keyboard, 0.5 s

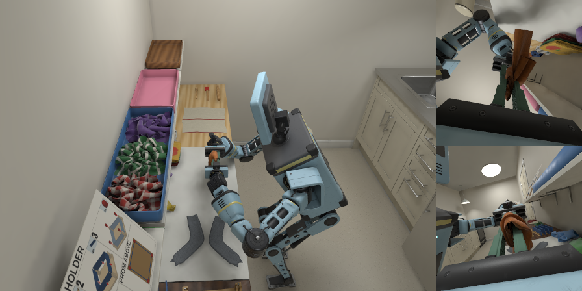R 5 1086 1263, 3 -27 -96, -100 1 -4, 16. L 4 1076 1223, -4 23 97, -100 2 -4, 14. Base. Camera 1348, 1 62 78, 100 -2 0

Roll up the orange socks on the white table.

R> f6 w23 x1 L> x2
